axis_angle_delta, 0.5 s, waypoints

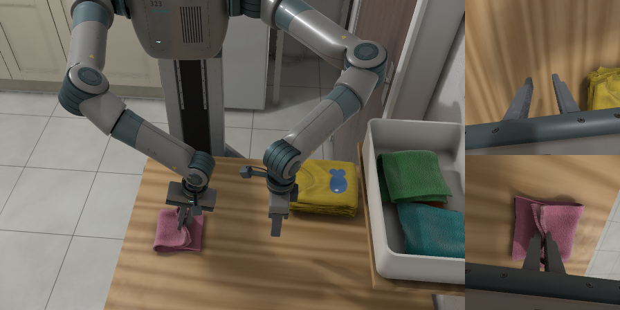R 610 29 35, 0 -24 -97, -2 -97 24, 7. L 668 289 129, 0 0 -100, -100 7 0, 40. Base. Camera 1388 198 1184, -68 -2 -74, -2 100 -1

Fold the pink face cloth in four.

right position: 0.0 0.5 0.2; rotation: 0.99 0.11 0.01 1.4; gripper: 2.2
left position: 0.0 0.0 0.0; rotation: 0.26 0.93 0.25 0.2
base: 0.0 0.0 0.0
